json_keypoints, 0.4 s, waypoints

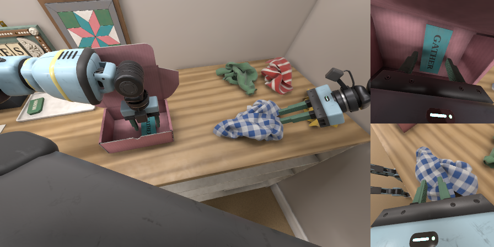R 564 -194 108, -5 71 -70, 100 8 0, 27. L 434 254 32, 0 1 -100, 49 -87 -1, 69. Base. Head 18 54. Camera 188 23 468, 56 18 -81, 31 -95 0
{"right": {"points": [570.4, -279.4, 191.9, 540.7, -195.9, 107.6, 587.3, -192.2, 107.8]}, "left": {"points": [434.2, 252.8, 151.8, 456.5, 214.8, 31.5, 412.4, 292.5, 32.0]}, "base": [0.0, 0.0, 0.000], "head": [0.316, 0.946]}

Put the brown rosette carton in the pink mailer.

{"right": {"points": [570.3, -279.5, 192.0, 540.6, -196.0, 107.7, 587.3, -192.3, 107.9]}, "left": {"points": [423.4, 263.6, 237.8, 447.1, 223.1, 117.5, 400.1, 306.1, 118.1]}}
